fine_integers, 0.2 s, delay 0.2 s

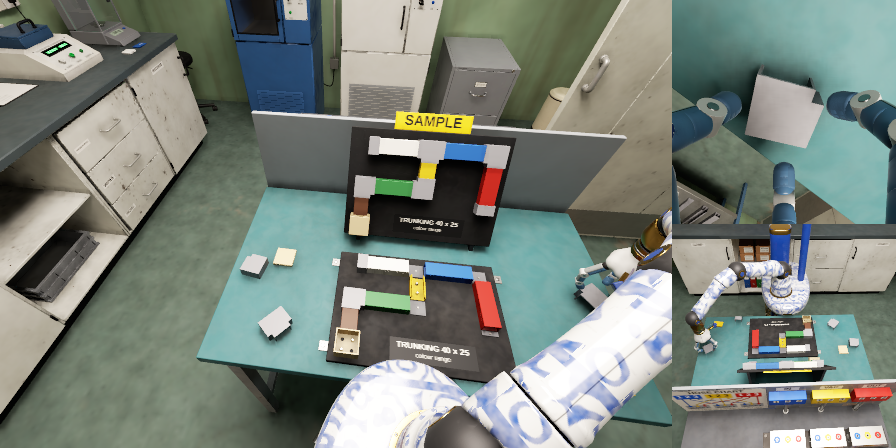R 467 -457 916, -2 -1 -100, 96 27 -2, 67, tips 0 -42 147, 36 21 147, -36 21 147. Base. Camera 18 160 1598, 65 8 -76, 12 -99 0
46731,-45651,91633,-19001,-24950,288,6728,0,-4179,14652,3600,2110,14678,-3587,2071,14697,0,0,0

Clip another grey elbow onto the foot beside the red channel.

46740,-45764,91003,-19086,-24923,289,6735,0,-4188,14649,3612,2127,14675,-3597,2085,14694,-3,-14,0
